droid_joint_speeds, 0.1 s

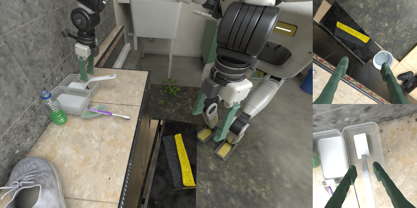R joints 152 31 -127 69 -71 11 -4, 769 -439 779, 17 -19 -97, -76 -65 0, 42. L joints 160 12 -112 88 -76 30 149, 632 112 860, -1 0 -100, 27 96 0, 84. Torso joints 203. Camera 933 228 1200, -48 -53 -70, -77 64 3

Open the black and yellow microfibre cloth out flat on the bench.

[0.21, 0.02, 0.06, 0.51, -0.16, 0.05, 0.74, 0.66, -0.20, -0.08, -0.18, -0.04, 0.23, -0.15, -0.62, 0.65, 0.008]
